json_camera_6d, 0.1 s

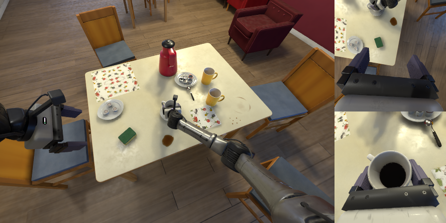R 24 -28 893, -10 -43 90, 99 -11 6, 83. L -262 50 402, 47 18 87, 37 85 -38, 94. Base. Head -21 59. Camera 1571, 0 -52 -85
{"right": {"position": [0.024, -0.028, 0.893], "rotation": [-0.073, -0.896, -0.438, 0.992, -0.109, 0.056], "gripper": 0.083}, "left": {"position": [-0.262, 0.050, 0.402], "rotation": [0.803, -0.495, -0.332, 0.369, 0.850, -0.376], "gripper": 0.094}, "base": [0.000, 0.000, 0.000], "head": [-0.366, 1.023]}

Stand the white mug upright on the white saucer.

{"right": {"position": [0.024, -0.026, 0.898], "rotation": [-0.073, -0.895, -0.439, 0.993, -0.108, 0.056], "gripper": 0.075}, "left": {"position": [-0.262, 0.050, 0.402], "rotation": [0.803, -0.495, -0.332, 0.369, 0.851, -0.375], "gripper": 0.094}, "base": [0.000, 0.000, 0.000], "head": [-0.366, 1.023]}
